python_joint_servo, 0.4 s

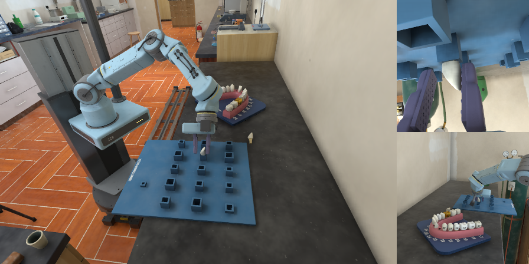R joints -39 61 -57 77 3 48 46, 726 12 50, 33 -55 -77, 86 51 0, 28. Torso joints 451. Camera 1017 -368 491, -51 61 -61, 79 61 -6
arm.servo_j([-0.687, 1.061, -0.999, 1.347, 0.052, 0.843, 0.805])
arm.gripper.move(0.028)
torso.move(0.451)

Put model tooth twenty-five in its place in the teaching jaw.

arm.servo_j([-0.689, 1.059, -1.000, 1.350, 0.052, 0.842, 0.805])
arm.gripper.move(0.000)
